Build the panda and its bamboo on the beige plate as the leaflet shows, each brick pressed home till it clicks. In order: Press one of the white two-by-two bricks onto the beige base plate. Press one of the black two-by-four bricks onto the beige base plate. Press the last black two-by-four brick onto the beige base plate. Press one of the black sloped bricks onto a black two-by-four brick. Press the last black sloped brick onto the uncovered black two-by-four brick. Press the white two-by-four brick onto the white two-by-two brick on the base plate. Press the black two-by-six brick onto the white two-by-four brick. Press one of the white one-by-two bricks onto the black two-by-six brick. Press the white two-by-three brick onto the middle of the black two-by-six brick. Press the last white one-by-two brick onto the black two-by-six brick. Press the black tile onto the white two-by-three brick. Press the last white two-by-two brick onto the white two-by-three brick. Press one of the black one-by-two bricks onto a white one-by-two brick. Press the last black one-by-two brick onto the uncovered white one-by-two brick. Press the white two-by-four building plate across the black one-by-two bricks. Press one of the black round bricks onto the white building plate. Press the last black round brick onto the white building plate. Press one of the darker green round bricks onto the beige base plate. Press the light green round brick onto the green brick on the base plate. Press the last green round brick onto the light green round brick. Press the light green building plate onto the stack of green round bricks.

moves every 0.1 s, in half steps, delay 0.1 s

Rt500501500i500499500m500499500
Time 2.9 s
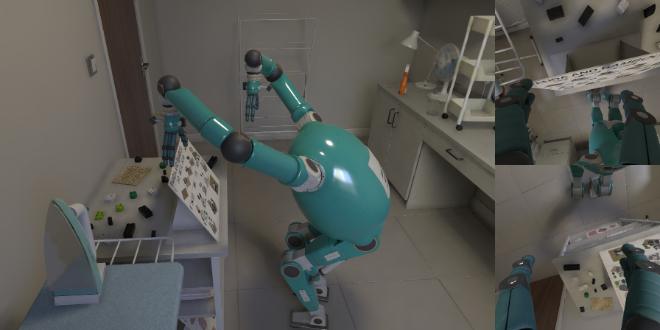C530 R503643615500600500477500403126t500425646i512574647m488574647e529616676 L436642518499600500523500597126t500575645i512426647m488426647e489619478

Rt500509500i500491500m500491500 L515508492500500502500
Rt500512500i500488500m500488500 L536518479501500504500e519524449
Rt500511499i500489499m500489499 L559528462503500508500e530546419
Rt500508499i500490499m500490499 L580540451504500512500e543564401
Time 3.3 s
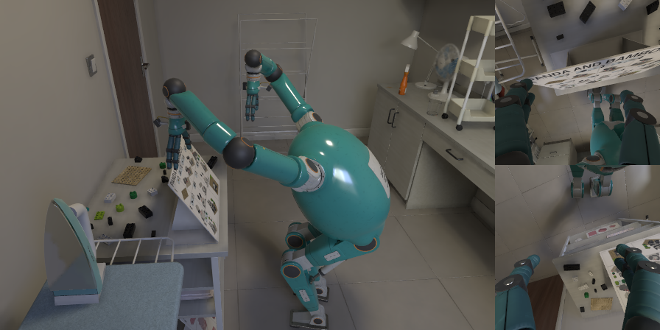C530 R503643615500600500477500403111t500435646i512563647m488563647e529616676 L441645515497600500523500597126t500575645i512426647m488426647e491621473

Rt500506500i500489500m500489500 L591544443504500514500e555574400
Rt500506500i500488500m500488500 L595546443504500516500e566578406
Rt500506500i500488500m500488500 L593544443504500516500
Rt500507500i500488500m500488500 L589544444504500514500
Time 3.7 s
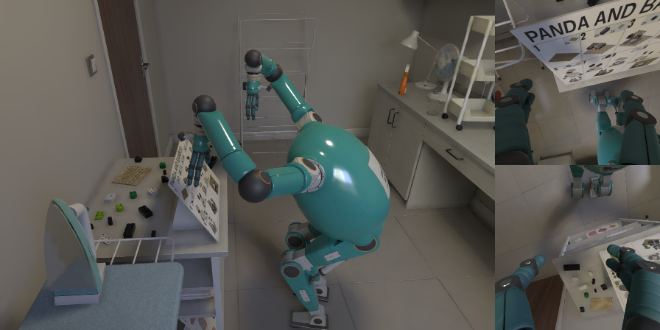C530 R503643614500600500477500403089t500443646i512550647m488550647e529616676 L460655503485599503522500597126t500575645i512426647m488426647e503637452

Rt500508500i500488500m500488500 L577538454503500510500
Rt500509500i500488500m500488500 L558528466501500506500e572532464
Rt500509500i500488500m500488500 L534516481e544514482
Rt500509500i500495500m500495500 L513508492
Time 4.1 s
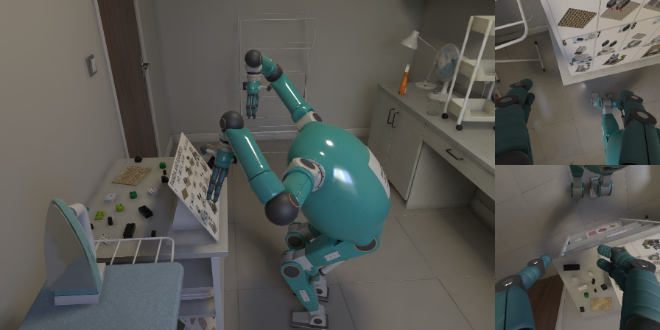C530 R503643614500600500477500403063t500454646i512534647m488534647e529616677 L475662493478597505522500597126t500575645i512426647m488426647e523647439

Rt500509500i500495500m500495500 L502502498
Rt500511500 L500500500500500500500
Rt500502500i500497500m500497500
Rt500501500i500499500m500499500
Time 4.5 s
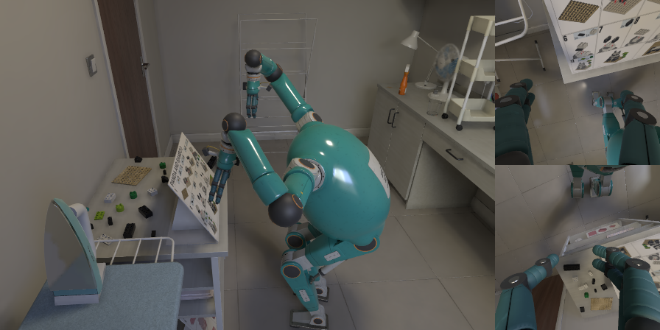C530 R503643615500600500477500403048t500465646i512530647m488530647e529616677 L475662493478597505522500597126t500575645i512426647m488426647e523647439

Rt500502500i500499500m500499500
R500496500t500512498i500493498m500493498 L500496500
R502486500t500505500i500499500m500499500e482504498 L500486500e510478501
R502472500t500506499i500496499m500496499e471502496 L500472500e518460500
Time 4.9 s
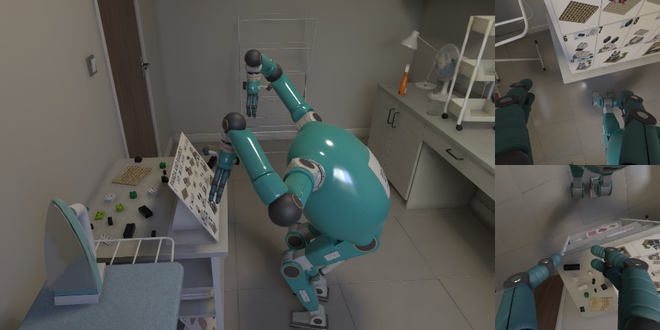C530 R503643615500600500477500403039t500470645i512526646m488526646e529616676 L475662493478597505522500597126t500575645i512426647m488426647e523647439

R502462500t500498501i500503501m500503501e477488495 L500462500e518450500
R502454500e493468493 L502452500500500502500e512448500
R502448500500500502500e505454493 L502446500e510446503
R500452498i500502500m500502500e507454495 L500452500e508448503
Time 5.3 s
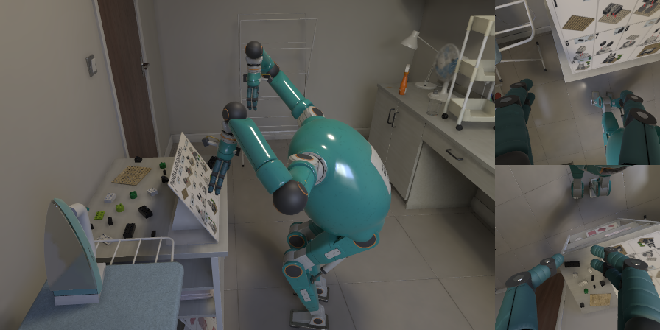C530 R504632614500600500477500403041t500470646i512528647m488528647e525610675 L475651493477597505522500597126t500575645i512426647m488426647e527634440

R500456500e507456495 L500456500e506452501
R500456500e508456497 L500456500e506452501
R500456500e508456497 L500456500e508452501
R500460500e508458497 L500460500e510452501
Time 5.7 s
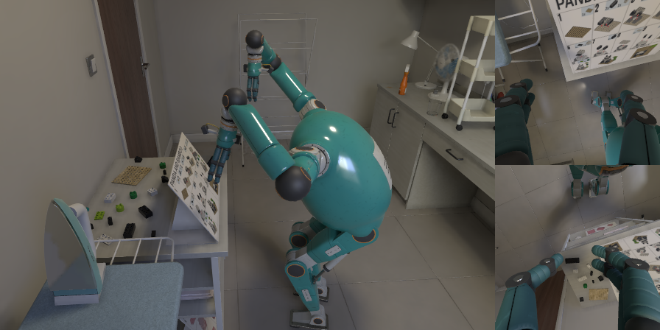C530 R504622614499600500477500403042t500470646i512529646m488529646e527600674 L475641493477597505522500597126t500575645i512426647m488426647e528624440

R500460500e506460497 L500460500e508454501
R500458500e506458497 L500458500e508454499
R500456500e508456497 L500456500e508452499
R500460500e508458499 L500458500e510452499
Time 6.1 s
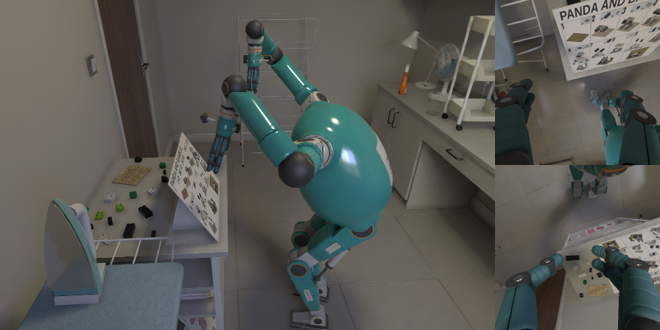C530 R504613614499600500477500403043t500470646i512529646m488529646e528591673 L476632493477597505523500597126t500575645i512426647m488426647e529613440

R500460500e508458497 L500460500e510452499
R500460500e508458497 L500460500e510452499
R500464500e508460497 L500464500e510452499
R498474500e508464501 L498472500e512452496
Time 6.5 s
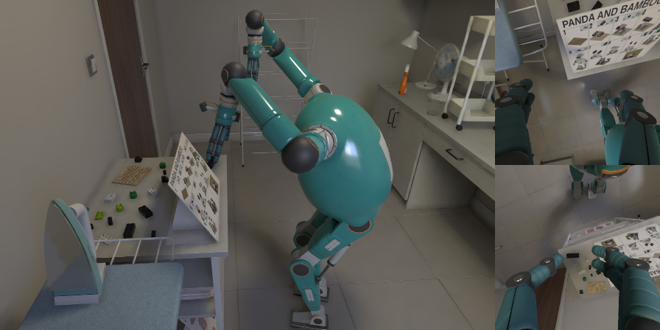C530 R504605614499600500477500403043t500470646i512529646m488529646e530585673 L476624493477597505523500597126t500575645i512426647m488426647e531605440

R496486501500500498500e506474501 L496486501e510462497
R494498501 L496498501500500498500e506482499
L498506500
hold
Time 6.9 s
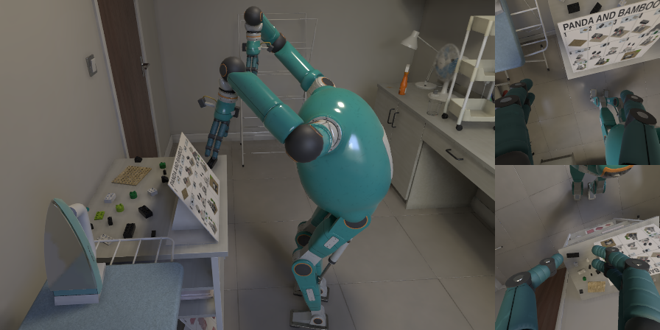C530 R503604615501600500477500403043t500470646i512529646m488529646e530580673 L475623493479598505522500597126t500575645i512426647m488426647e532598440

hold
hold
hold
R500498500498500500500
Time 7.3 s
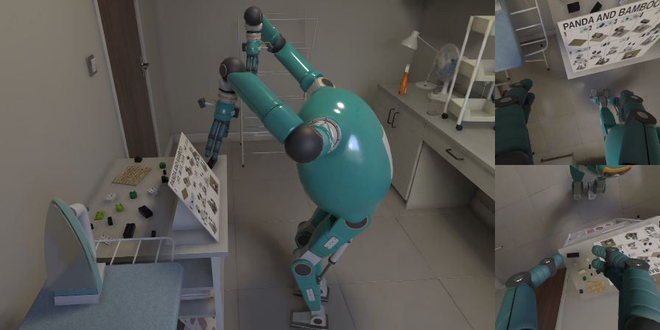C530 R503603614500600500477500403043t500470646i512529646m488529646e531580673 L475622493478597505522500597126t500575645i512426647m488426647e532598440

R502496502496502499500
R507492505493506495500
R509488507489508493500
R511482509485510490500e504512516
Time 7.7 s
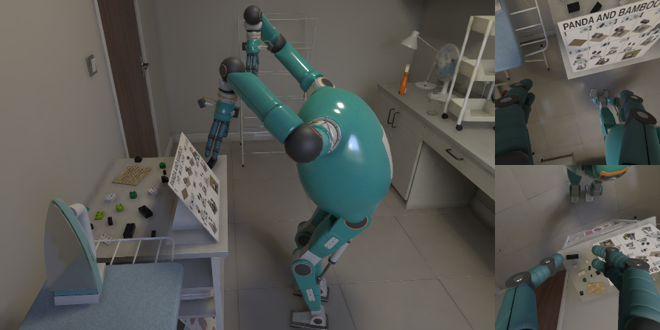C530 R504601615503600495474496404043t500470646i512529646m488529646e532581675 L475622493478597505522500597126t500575645i512426647m488426647e532598440

R513478510480512488500e503520520
R518474514476514485500e507520523
R521468519474514483500e512522527
R525460525471516482500e516522530
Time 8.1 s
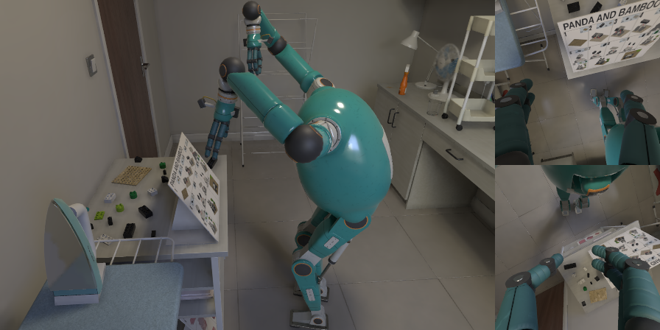C530 R508597617511597480465485408043t500470646i512529646m488529646e533584678 L475622493478597505522500597126t500575645i512426647m488426647e532598440

R528456529469518478500e519528534
R525448533463522479500e525528537
R494458527460532485500e525528535
R444484505470540502500e519518524
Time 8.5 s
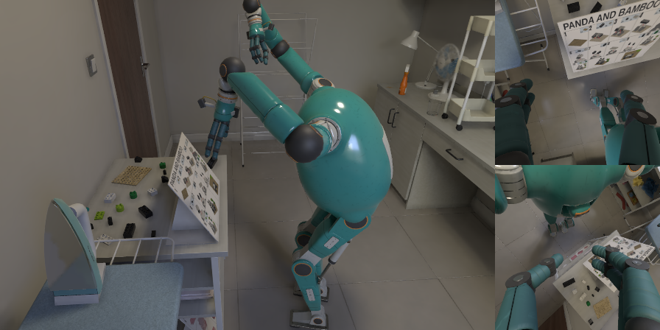C530 R513587623518587453448468421043t500470646i512529646m488529646e537589685 L475622493478597505522500597126t500575645i512426647m488426647e533598440

R403514485486542516500e505512509
R384528481495538527500e502500502
R375532488500536532500
R371530501503536538500e500500500
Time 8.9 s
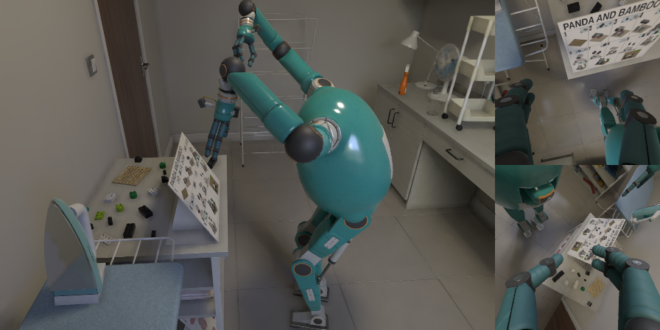C530 R488590621487581443433451445043t500470646i512529646m488529646e539592688 L475622493478597505522500597126t500575645i512426647m488426647e532598440

R368528511506534544500e502500502
R368524522511532549500e502500502
R369520530515528552500e498502500
R374512537520522556500e504502503
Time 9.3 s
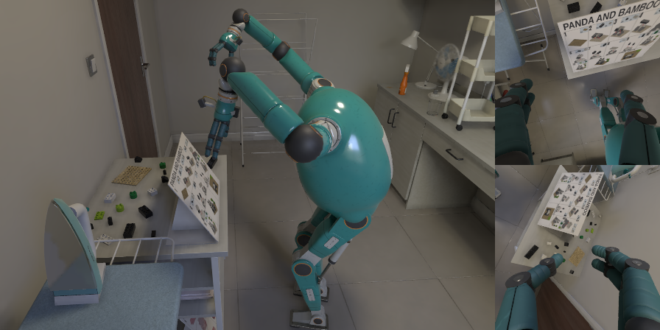C530 R462595625454576454438435455043t500470646i512529646m488529646e539592688 L475622493478597505522500597126t500575645i512426647m488426647e532598440

R380504542524518559500e502500502
R391496543528512561500e502500502
R402488537532506562500e502500502
R415484529539498563500e503504504
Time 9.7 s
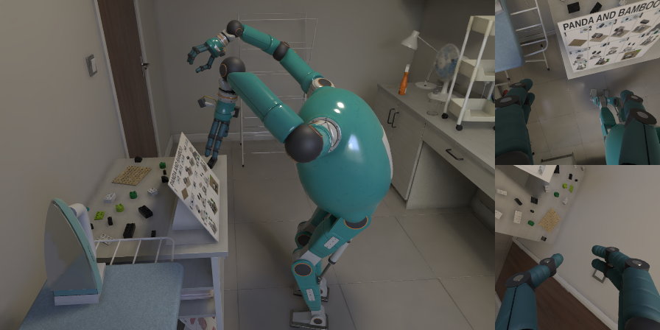C530 R437595635422556473463423448043t500470646i512529646m488529646e539592688 L475622493478597505522500597126t500575645i512426647m488426647e533598440

R430482517543490563500e501506504
R446484503546484560500e503504504
R464492487550478558500e503504504
R480502470553470553500e504502503
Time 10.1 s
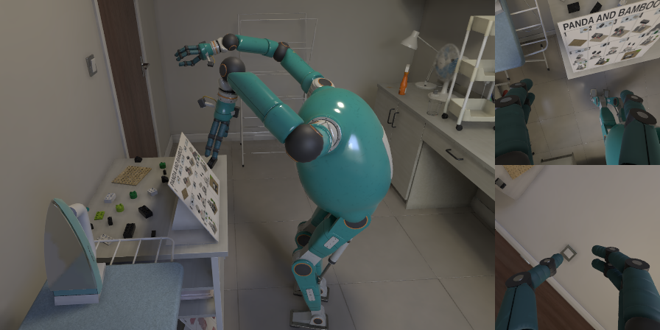C530 R422591637405521477506440420043t500470646i512529646m488529646e539593689 L475622493478597505522500597126t500575645i512426647m488426647e533598440

R496516456555462547500e503504504
R511536444556458543500e500504502
R528552436558452539500
R549544427557444537500
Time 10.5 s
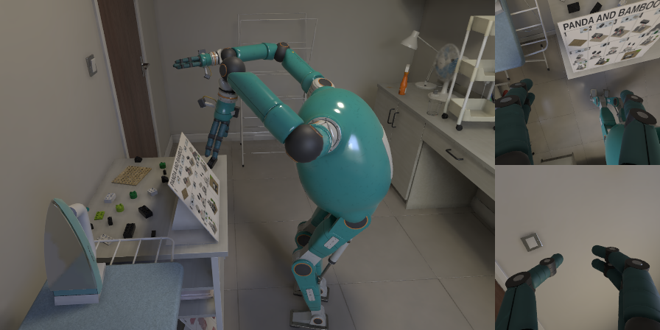C530 R423596627410506457541479411043t500470646i512529646m488529646e539594689 L475622493478597505522500597126t500575645i512426647m488426647e533598440

R569502426550440540500
R585462426540440543500
R596442433534440544500
R589452444538442545500
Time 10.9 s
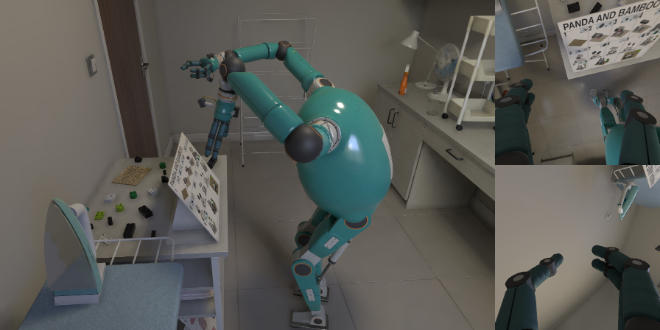C530 R441593608439504421576530443043t500470646i512529646m488529646e542591690 L475622493478597505522500597126t500575645i512426647m488426647e532598440

R563480459544448545500e488490487
R531512476552456540500e469498480
R507536493555464533500e465500476
R495548507556468529500e464498472
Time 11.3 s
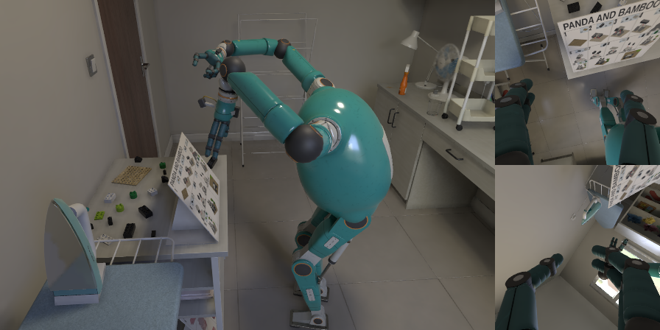C530 R450593602463519409576563482043t500470646i512529646m488529646e540589687 L475622493478597505522500597126t500575645i512426647m488426647e532598440

R491556521555472523500e464500472
R486560532555478517500e466502474
R481560543554482513500e468502474
R479556553556486509500e470502474
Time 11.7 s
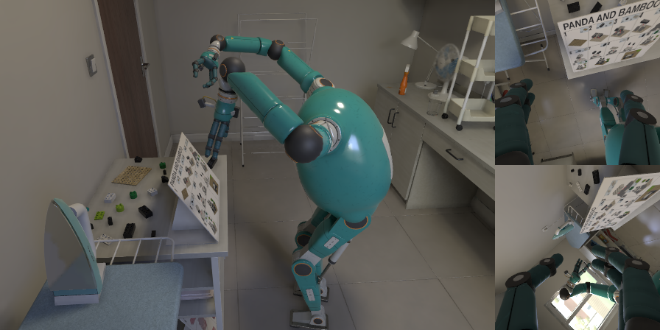C530 R448607609476554420564572529043t500470646i512529646m488529646e531590681 L475622493478597505522500597126t500575645i512426647m488426647e532598440

R480554561553488503500e468502472
R480548565550492499500e474500473
R483544569548496498500e477502477
R487536570546498494500e477506477
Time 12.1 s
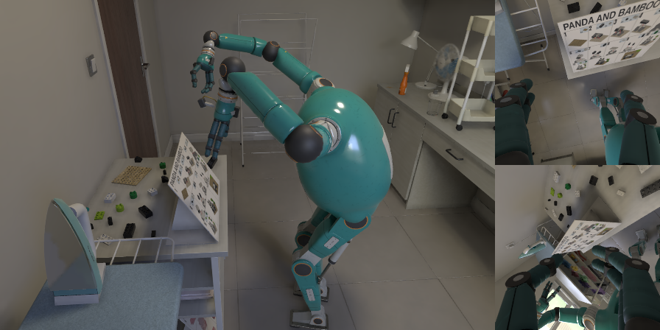C530 R444617622480578441561558555043t500470646i512529646m488529646e526590676 L475622493478597505522500597126t500575645i512426647m488426647e532598440

R489530570541500492500e479502477
R493524568539502491500e481500476
R496520563537504491500e483502480
R500518559533506490500e482508482
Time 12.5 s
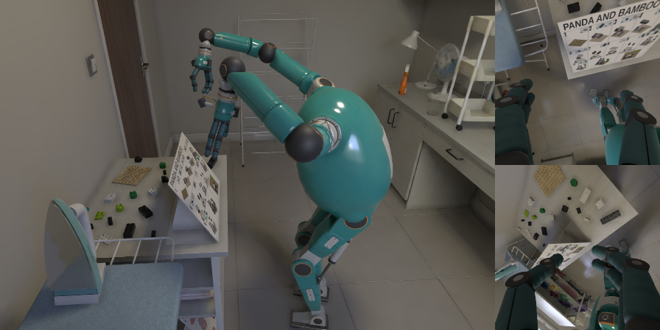C530 R443624637486593467564535569043t500470646i512529646m488529646e521591672 L475622493478597505522500597126t500575645i512426647m488426647e533598440

R503510556529506488500e485504482
R505508550525506489500e488504483
R506502542521506491500e490502487
R507504535519506491500e490504489
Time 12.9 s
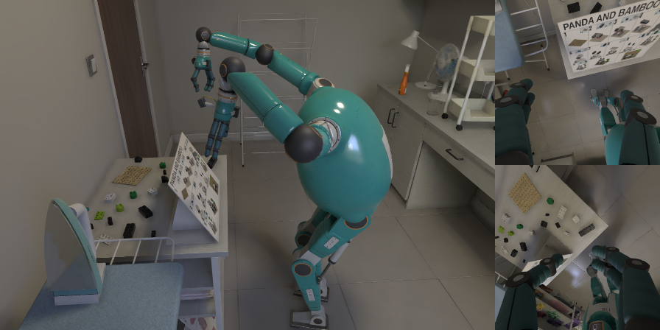C530 R444626650493599486569515571043t500470646i512529646m488529646e518592668 L475622493478597505522500597126t500575645i512426647m488426647e532598440

R506500531517504492500e494502489
R507504525513504492500e493500491
R504502518509504495500e495504495
R504500512507502495500
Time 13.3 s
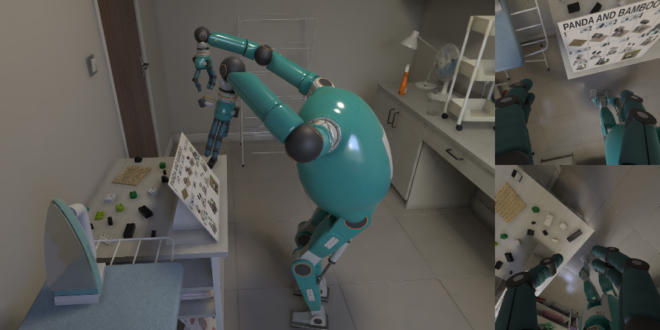C530 R446627656498600497572503569043t500470646i512529646m488529646e516592666 L475622493478597505522500597126t500575645i512426647m488426647e533598440

R503500508504502497500
hold
hold
hold
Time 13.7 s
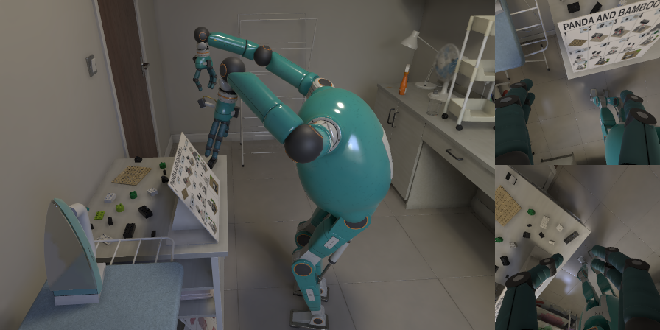C530 R446627657500600500573500569043t500470646i512529646m488529646e516593665 L475622493478597505522500597126t500575645i512426647m488426647e532598440

hold
B501500504
B504500512
B508500522
B511501532
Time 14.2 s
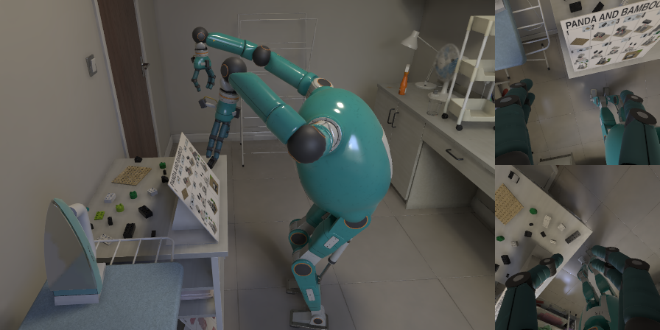C530 R443627655500600500571501570043t500470646i512529646m488529646e514593665 L476622491478597504520500598126t500575645i512426647m488426647e534598439

B514501541
B517501550
B519501558
B521502565
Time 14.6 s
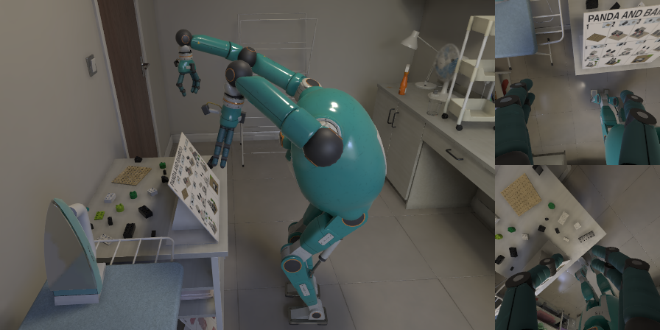C530 R424627633500600500559500580043t500470646i512529646m488529646e491593653 L481622476477597501505500600126t500575645i512426647m488426647e547598434

B523502570
B525503575
B526503578
B527503580
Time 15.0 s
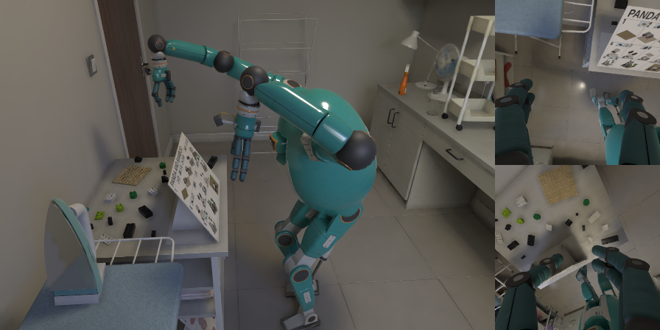C530 R402627596500600500540500592043t500470646i512529646m488529646e463593631 L493622456477597496483500598126t500575645i512426647m488426647e567598430

B527502581
B527502581
B526503579
B525503576
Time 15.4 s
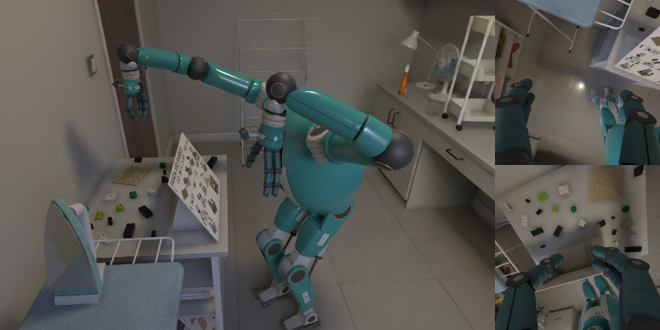C530 R389627558500600500520500598043t500470646i512529646m488529646e444593609 L508622441479597491462500593126t500575645i512426647m488426647e583598430

B524502572
B522502566
B520502560
B517501552
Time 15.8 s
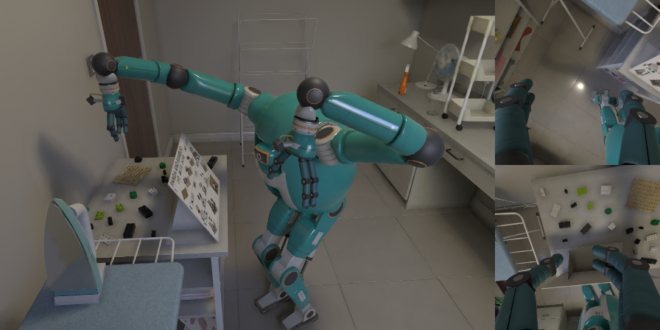C530 R385627519500600500499500600043t500470646i512529646m488529646e428593578 L526622428481597487444500583126t500575645i512426647m488426647e602598434

B514501544
B512501535
R500498503500500500500 B509500526
R500500500 B505500515
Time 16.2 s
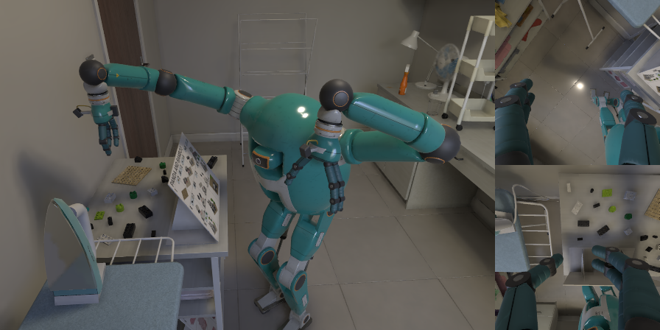C530 R387627493500600500486500599043t500470646i512529646m488529646e421593555 L538622423483597485433500574126t500575645i512426647m488426647e615598439

B502500506
hold
hold
hold
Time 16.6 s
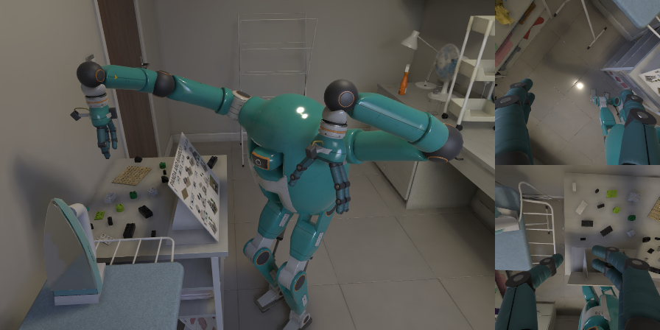C530 R387627492500600500485500599043t500470646i512529646m488529646e420593553 L539622422483597484432500574126t500575645i512426647m488426647e616598440

hold
hold
hold
E491501
E467505
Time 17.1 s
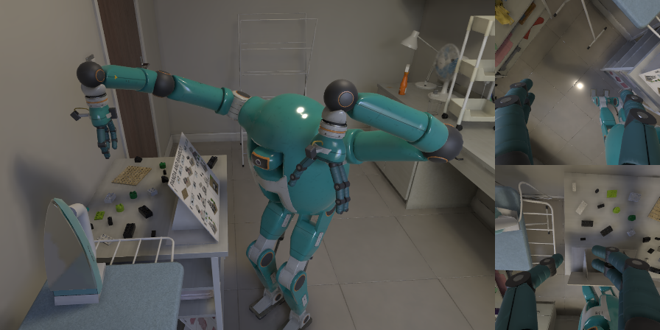C530 R387627492500600500485500599043t500470646i512529646m488529646e420593553 L539622422483597484432500574126t500575645i512426647m488426647e616598440

E434510
E401515
E377518
E368520
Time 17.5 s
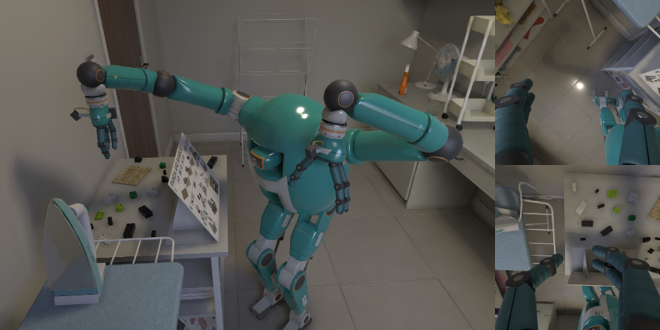C530 R387627492500600500485500599043t500470646i512529646m488529646e420593553 L539622422483597484432500574126t500575645i512426647m488426647e616598440

E375519
E398515
E433510
hold
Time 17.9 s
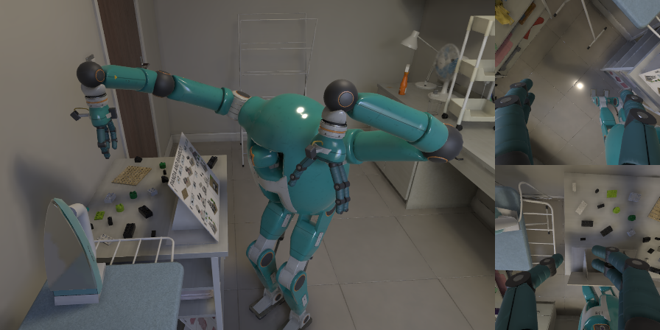C530 R387627492500600500485500599043t500470646i512529646m488529646e420593553 L539622422483597484432500574126t500575645i512426647m488426647e616598440

hold
hold
hold
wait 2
R501520520500498500500
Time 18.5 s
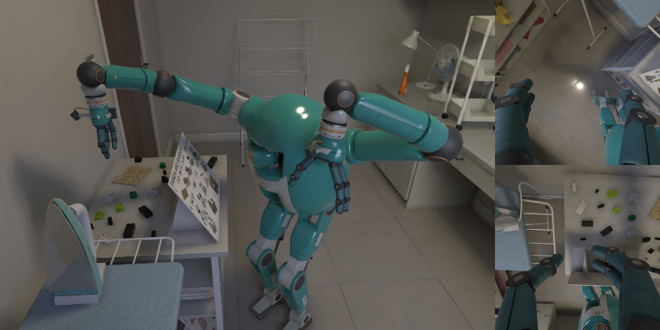C530 R387627492500600500485500599043t500470646i512529646m488529646e420593553 L539622422483597484432500574126t500575645i512426647m488426647e616598440

R500544542500494500500
R499564564500490500500
R499576574500486500500
R501582580500484498500
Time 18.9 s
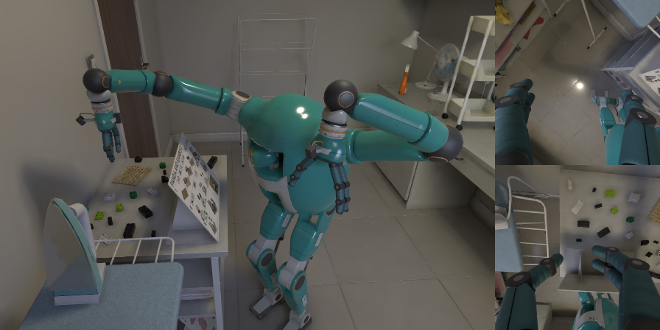C530 R387637502499600500479500598043t500470646i512529646m488529646e413598571 L539622422483597485432500574126t500575645i512426647m488426647e616598440

R501584580500480498500
R502584582500478500500
R502586582500478500500
R502584582500478498500
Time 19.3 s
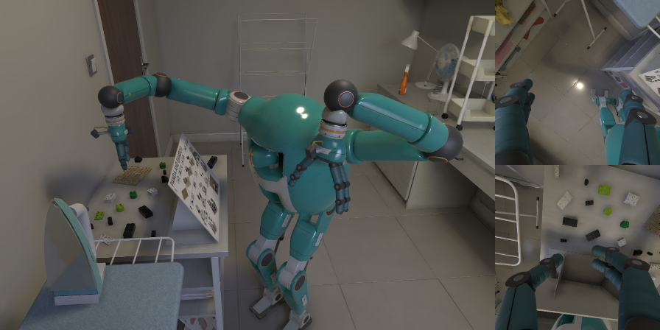C530 R388655519499600500465500594043t500470646i512529646m488529646e410605592 L539622422483597485432500574126t500575645i512426647m488426647e616598440

R501584580500476498500e509518580
R499584580500476500500e513512576
R500584582500476500500
R502586582500478500500
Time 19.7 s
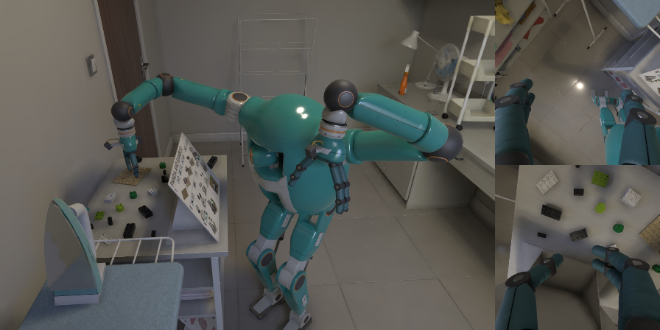C530 R389671535500600500451500587043t500470646i512529646m488529646e412608605 L539622422483597485432500574126t500575645i512426647m488426647e616598440

R502588582500478500500
R501584580500480500500
R501582580500482500500
R501582580500484500500
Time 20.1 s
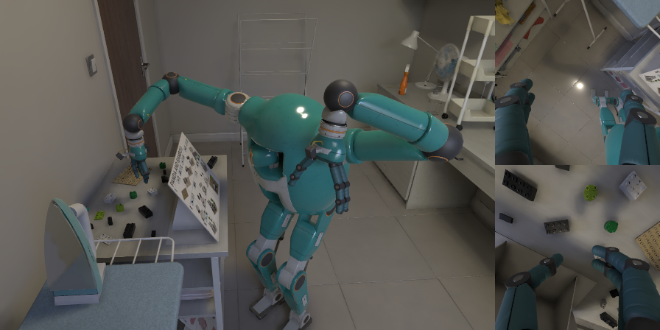C530 R389690552500600500437500578043t500470646i512529646m488529646e416611618 L539622422483597485432500574126t500575645i512426647m488426647e616598440

R499578574500486500500
R500560558500490500500
R502540538500494500500
R501522522
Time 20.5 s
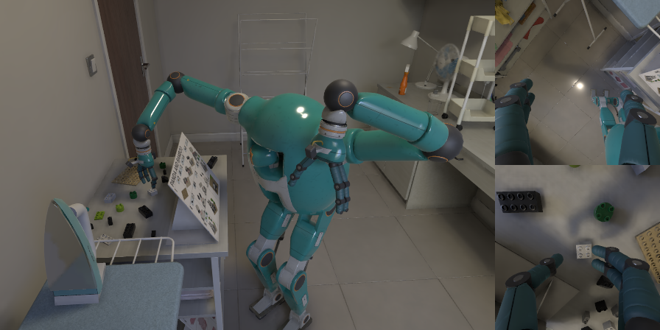C530 R390706568500600500429500571043t500470646i512529646m488529646e420612626 L539622422483597484432500574126t500575645i512426647m488426647e616598440

R500510510
R500504502500500500500
hold
hold
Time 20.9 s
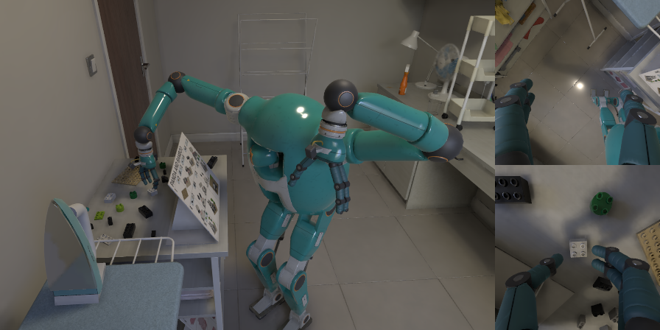C530 R390709571500600500429500570043t500470646i512529646m488529646e420613627 L539622422483597484432500574126t500575645i512426647m488426647e616598440

hold
R496516502
R494532502
R496538502
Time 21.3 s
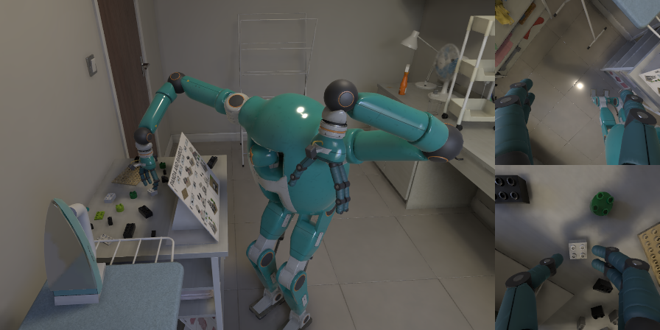C530 R389711571500600500429500570043t500470646i512529646m488529646e420613626 L539622422483597484432500574126t500575645i512426647m488426647e616598440

R498534502
R500520500
hold
R500500500
